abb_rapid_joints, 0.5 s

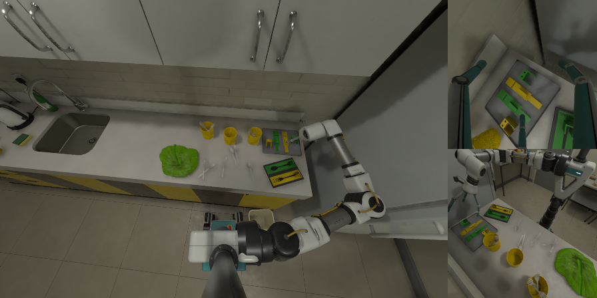R joints 78 75 -66 92 -118 75 21, 637 -531 161, 50 -27 -82, -85 -1 -52, 175, tips 0 -96 200, 83 48 200, -83 48 200. Torso joints 378. Base. Camera 63 -12 1005, 48 0 -88, 0 -100 -1
MoveAbsJ [77.6,75.3,-66.3,91.8,-117.9,74.9,20.7], vmax, fine, tool0;
g_MoveTo 174.9;
Set_thumb [0.0,-96.2,199.6];
Set_index [83.2,48.0,199.6];
Set_middle [-83.2,48.0,199.6];
Set_torso [377.6];
Set_base [0.0,0.0,0.0];

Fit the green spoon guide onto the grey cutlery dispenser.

MoveAbsJ [76.5,73.9,-66.3,86.7,-114.7,73.2,17.2], vmax, fine, tool0;
g_MoveTo 158.0;
Set_thumb [0.0,-83.4,199.6];
Set_index [72.7,41.7,199.7];
Set_middle [-72.7,41.7,199.7];
Set_base [0.2,0.0,0.0];
